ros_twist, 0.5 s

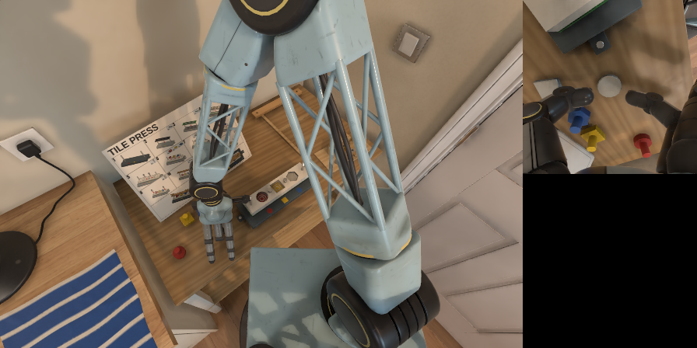R 315 347 829, -2 0 -100, -99 -13 2, 42, tips 0 -34 158, 30 122 159, 0 32 161, -30 124 157. Base. Head 1 59. Camera 8 205 1646, 52 1 -85, 2 -100 0

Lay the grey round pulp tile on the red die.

twist: {linear: {x: -0.002, y: -0.001, z: -0.035}, angular: {x: 0.00, y: 0.00, z: 0.00}}
gripper: {position: 0.042}
thumb: {thumb_x: 0.000, thumb_y: 0.000, thumb_z: 0.000}
index: {index_x: 0.000, index_y: 0.000, index_z: 0.000}
middle: {middle_x: 0.000, middle_y: 0.000, middle_z: 0.000}
ring: {ring_x: 0.000, ring_y: 0.000, ring_z: 0.000}
cmd_vel: {linear: {x: 0.000, y: 0.000}, angular: {z: 0.000}}
head: {pan: 0.00, tilt: 0.00}
